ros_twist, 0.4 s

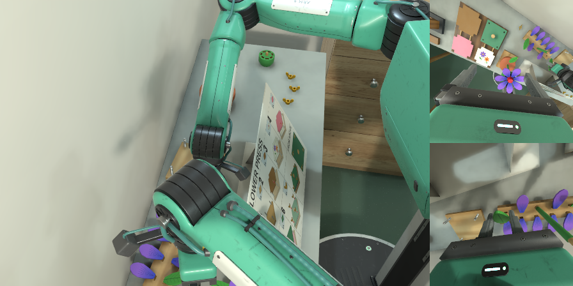R 541 -125 119, 0 -1 -100, 40 92 -1, 34. L 601 244 462, 0 0 -100, 0 -100 0, 110. Base. Camera 614 553 1143, -8 -63 -77, -99 13 0

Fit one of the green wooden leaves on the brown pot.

right_twist: {linear: {x: -0.060, y: -0.240, z: 0.089}, angular: {x: 0.00, y: 0.01, z: 0.75}}
right_gripper: {position: 0.001}
left_twist: {linear: {x: -0.001, y: -0.001, z: 0.001}, angular: {x: 0.00, y: 0.00, z: 0.00}}
left_gripper: {position: 0.110}
cmd_vel: {linear: {x: 0.000, y: 0.000}, angular: {z: 0.000}}
